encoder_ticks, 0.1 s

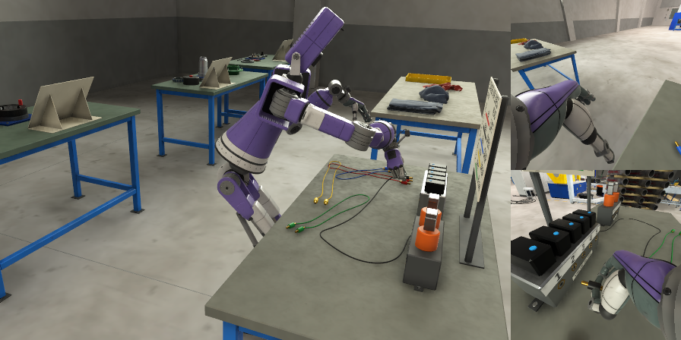R joints 99 11 -90 78 -138 110 -6, 586 -80 55, 47 -1 -88, -18 -98 -9, 3, tips 18 34 106, 19 58 108, 6 45 62, -10 43 56. L joints 23 40 37 129 44 -91 54, 439 412 179, 36 -36 -86, -71 -71 0, 96, tips 15 12 123, 21 -106 124, 4 -106 125, -13 -107 122. Torso joints 411. Base. Camera 175 -1906 739, -11 93 -35, 99 13 3
3175,2177,1028,2931,479,3304,1985,3,18,34,106,19,58,108,6,45,62,-10,43,56,2307,2504,2464,3511,2548,1017,2665,96,15,12,123,21,-106,124,4,-106,125,-13,-107,122,411,0,0,2048

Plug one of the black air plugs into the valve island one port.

3198,2112,992,2782,526,3247,1988,0,20,50,98,21,43,98,6,45,62,-10,43,56,2307,2504,2466,3512,2550,1017,2665,96,15,12,123,21,-106,124,4,-106,125,-13,-107,122,410,0,0,2048
